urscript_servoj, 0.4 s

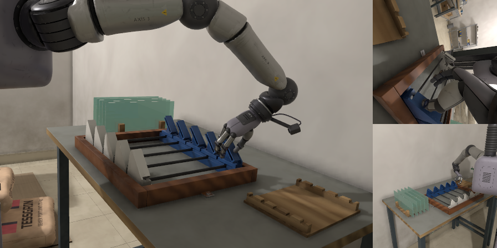R joints 118 52 -8 60 -8 -92 153, 356 -438 875, 19 40 -90, -92 40 -1, 39, tips 11 13 104, 20 64 106, 6 65 105, -8 34 55. Torso joints 782. Base. Camera -373 -753 1113, 83 51 -22, 54 -84 7
servoj([2.0588, 0.8997, -0.1338, 1.0412, -0.1368, -1.6036, 2.6632])
rq_move(131)
set_thumb([0.011, 0.013, 0.104])
set_index([0.020, 0.064, 0.106])
set_middle([0.006, 0.065, 0.105])
set_ring([-0.008, 0.034, 0.055])
set_torso([0.782])
set_base([0.000, 0.000, 0.0000])

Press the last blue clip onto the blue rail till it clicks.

servoj([1.9647, 0.8844, -0.0852, 1.0079, -0.1097, -1.5885, 2.6597])
rq_move(137)
set_thumb([0.013, 0.014, 0.105])
set_index([0.020, 0.065, 0.106])
set_middle([0.006, 0.064, 0.105])
set_torso([0.781])
set_base([0.000, 0.000, -0.0009])
